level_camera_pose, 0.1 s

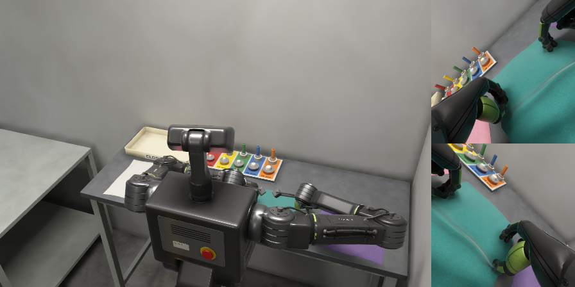R 269 1158 1168, 0 100 1, 22 0 97, 46, tips 15 16 124, 24 77 126, 6 77 125, -10 40 66, -21 39 60. L 86 1160 1235, 0 100 -1, -49 0 -87, 0, tips 17 -50 117, 22 -59 122, 6 -58 120, -10 -41 61, -22 -40 56. Base. Camera 1172, -3 57 82, 100 5 0
R567789542500600501522500597046t500500500i500500500m500500500r500500500l500500500 L521790559500600499451500413000t500500500i500500500m500500500r500500500l500500500 B500500500

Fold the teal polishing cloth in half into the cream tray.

R567790542500600501522499597053t499494500 Lt503481489i498514495m500512496r500500497l501499498
